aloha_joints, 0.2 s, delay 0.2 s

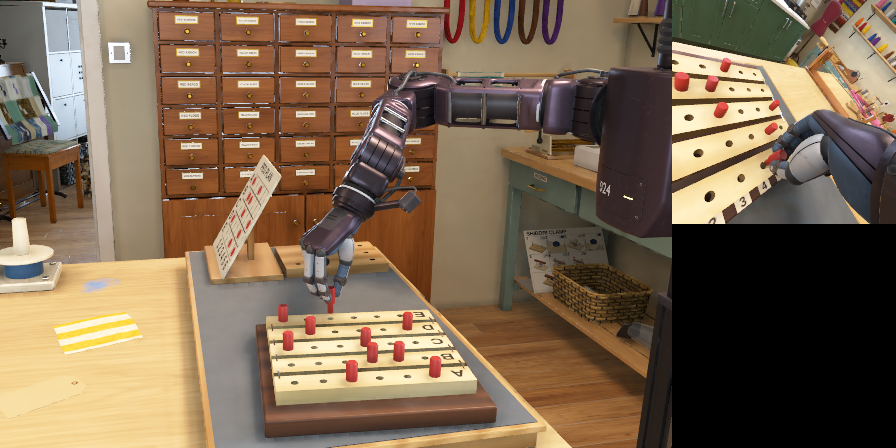R joints 91 35 -105 104 -122 50 -127, 531 -28 118, 0 0 -100, 86 51 0, 6, tips 13 29 104, 20 49 105, 6 47 105, -8 36 47, -18 35 43. Torso joints 730. Base. Camera 683 905 480, -16 -95 -27, -99 16 2
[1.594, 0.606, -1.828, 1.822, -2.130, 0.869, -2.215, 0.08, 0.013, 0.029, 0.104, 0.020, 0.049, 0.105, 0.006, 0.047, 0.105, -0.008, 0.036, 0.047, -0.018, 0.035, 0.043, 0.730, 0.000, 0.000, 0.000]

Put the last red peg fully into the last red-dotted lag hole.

[1.559, 0.606, -1.837, 1.812, -2.172, 0.850, -2.203, 0.00, 0.013, 0.036, 0.102, 0.019, 0.045, 0.104, 0.005, 0.043, 0.103, -0.009, 0.035, 0.047, -0.018, 0.035, 0.043, 0.730, 0.000, 0.000, 0.000]
